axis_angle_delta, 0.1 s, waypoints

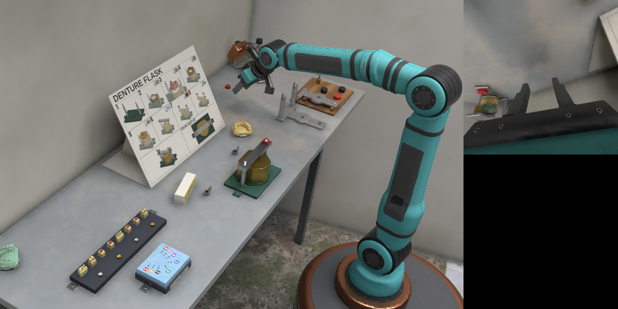R 733 43 89, 57 2 -82, -4 100 0, 46. Camera -508 1388 1142, 55 -59 -59, -69 -72 8

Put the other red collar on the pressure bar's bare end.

position: 9.6 -5.6 -3.0; rotation: -0.10 -0.89 -0.44 1.0
